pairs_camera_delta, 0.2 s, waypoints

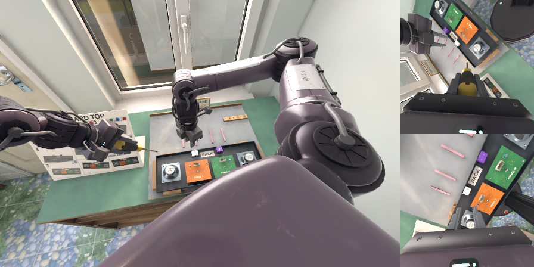R -44 36 650, -1 57 82, 63 64 -44, 25. L -240 43 515, 38 24 89, -58 82 2, 31. Base. Head -39 55. Camera 732, 0 -57 -82

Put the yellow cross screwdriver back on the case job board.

R: position x=-8 y=-4 z=-11 rotation rx=-2.1 ry=-1.6 rz=+1.1 | L: position x=+4 y=+9 z=-5 rotation rx=-7.5 ry=-2.0 rz=-24.8 grip=-31 | base forward=+0 left=+0 turn_left=+0.0 | head pan=+0.1 tilt=+0.0
